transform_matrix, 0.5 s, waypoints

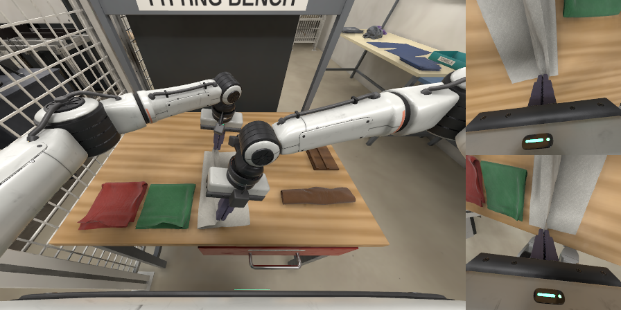R 308 32 941, -11 29 -95, 7 -95 -30, 2. L 580 61 934, 16 18 -97, -6 98 17, 2. Base. Head 0 49. Camera 148 0 1371, 66 0 -75, 0 -100 0
right matrix: 0.992 0.068 -0.110 0.308 0.098 -0.952 0.291 0.032 -0.085 -0.299 -0.950 0.941; gripper: 0.002
left matrix: -0.985 -0.063 0.162 0.580 -0.034 0.983 0.179 0.061 -0.171 0.171 -0.970 0.934; gripper: 0.002
base: 0.000 0.000 0.000
head: -0.001 0.850

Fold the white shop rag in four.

right matrix: 0.995 0.005 -0.102 0.308 0.036 -0.951 0.306 0.002 -0.095 -0.309 -0.946 0.911
left matrix: -0.980 -0.069 0.188 0.580 -0.020 0.968 0.249 0.031 -0.199 0.241 -0.950 0.909
head: -0.001 0.849
